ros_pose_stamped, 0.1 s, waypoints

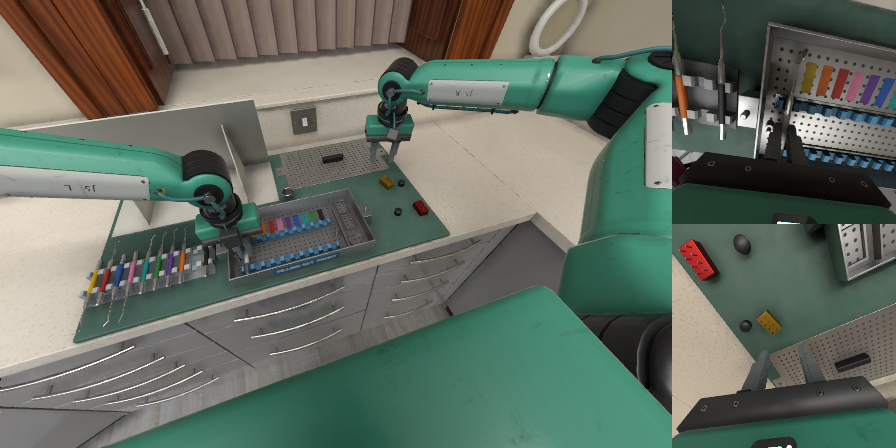R 636 -331 92, 12 -3 -99, 27 96 0, 42. L 474 76 43, 0 0 -100, -1 -100 0, 8. Base. Camera 129 -25 501, 60 -20 -77, -31 -95 0
right_pose: {position: {x: 0.6356, y: -0.3308, z: 0.0920}, orientation: {x: 0.134, y: 0.989, z: -0.009, w: 0.062}}
right_gripper: {position: 0.0421}
left_pose: {position: {x: 0.4737, y: 0.0763, z: 0.0428}, orientation: {x: 1.000, y: -0.003, z: 0.001, w: 0.002}}
left_gripper: {position: 0.0079}
base: {forward: 0.0000, left: 0.0000, turn_left: 0.000}

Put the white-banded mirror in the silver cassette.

right_pose: {position: {x: 0.6353, y: -0.3303, z: 0.0920}, orientation: {x: 0.134, y: 0.989, z: -0.009, w: 0.062}}
left_pose: {position: {x: 0.4738, y: 0.0763, z: 0.0379}, orientation: {x: 1.000, y: 0.000, z: -0.001, w: 0.003}}
left_gripper: {position: 0.0000}
base: {forward: -0.0002, left: -0.0001, turn_left: 0.000}
